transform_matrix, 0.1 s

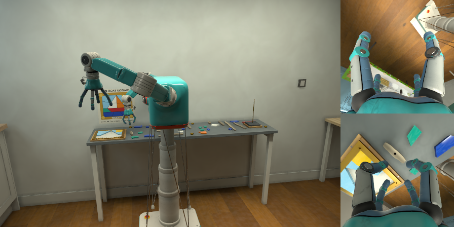R 292 -456 120, -5 -7 -100, -12 99 -6, 54, tips 0 -34 123, 34 0 123, 0 34 123, -33 0 123. L 389 428 485, 0 0 -100, 0 -100 0, 126, tips 0 73 123, 73 0 123, 0 -73 123, -73 0 123. Base. Camera 151 1605 738, -10 -96 -26, -99 11 -2
right matrix: -0.992 -0.116 -0.048 0.292 -0.113 0.991 -0.070 -0.456 0.056 -0.064 -0.996 0.120; gripper: 0.054; thumb: 0.000 -0.034 0.123; index: 0.034 0.000 0.123; middle: 0.000 0.034 0.123; ring: -0.033 0.000 0.123
left matrix: 1.000 0.000 -0.002 0.389 0.000 -1.000 0.000 0.428 -0.002 0.000 -1.000 0.485; gripper: 0.126; thumb: 0.000 0.073 0.123; index: 0.073 0.000 0.123; middle: 0.000 -0.073 0.123; ring: -0.073 0.000 0.123
base: 0.000 0.000 0.000

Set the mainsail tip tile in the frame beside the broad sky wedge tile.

right matrix: -0.997 -0.072 -0.023 0.260 -0.072 0.997 -0.018 -0.450 0.024 -0.017 -1.000 0.121; ring: -0.033 0.000 0.124
left matrix: 1.000 0.000 -0.001 0.389 0.000 -1.000 -0.001 0.428 -0.001 0.001 -1.000 0.485
base: 0.000 0.000 0.001
